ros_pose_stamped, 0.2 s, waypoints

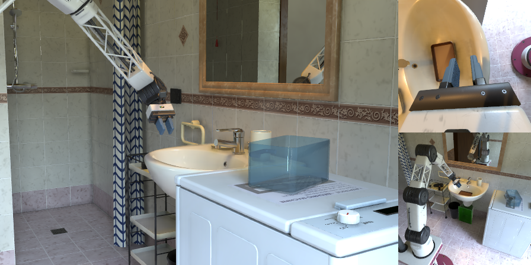R 845 -27 919, 0 -67 -74, -100 0 0, 26. Camera 96 -1581 1119, 49 86 -12, 87 -50 0
pose: {position: {x: 0.8446, y: -0.0266, z: 0.9192}, orientation: {x: 0.659, y: -0.662, z: 0.252, w: 0.253}}
gripper: {position: 0.0256}

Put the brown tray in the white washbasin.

finished: true
